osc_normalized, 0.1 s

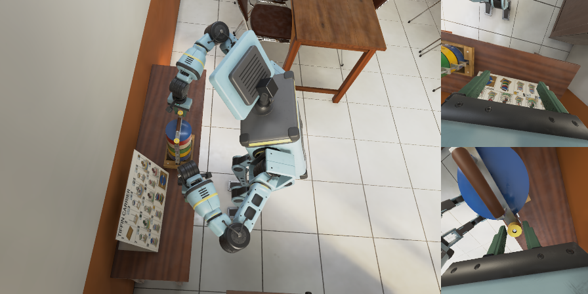R 468 -90 278, -1 -1 -100, 96 -27 -1, 34. L 390 310 269, -1 -1 -100, 0 100 -1, 100. Base. Camera 354 791 1586, -7 -47 -88, -99 -4 10

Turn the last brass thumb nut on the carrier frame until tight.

[0.000, 0.000, 0.000, 0.000, -0.001, 0.187, 0.38, 0.000, 0.000, 0.000, 0.000, 0.000, 0.000, -0.81, 0.000, 0.000, 0.000]
